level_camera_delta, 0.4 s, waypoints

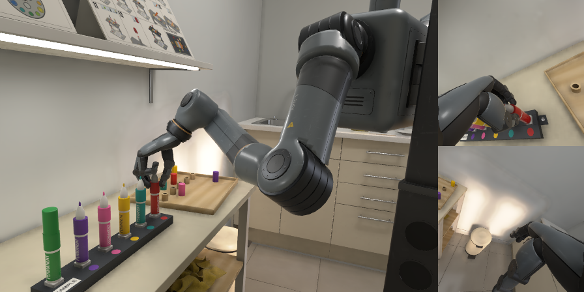R 445 77 1307, 0 100 0, -70 0 71, 96, tips 17 -13 122, 29 106 123, 6 107 125, -18 107 121. L -154 242 767, 0 100 -1, 100 0 1, 17, tips 17 -30 123, 25 -63 124, 6 -63 124, -13 -41 65. Base. Camera 358, 1 18 98, 100 -4 0

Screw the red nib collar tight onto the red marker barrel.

R500499499500500500500 L502500499501587499484t503469487i499516494m500515493r500500496 B500500500
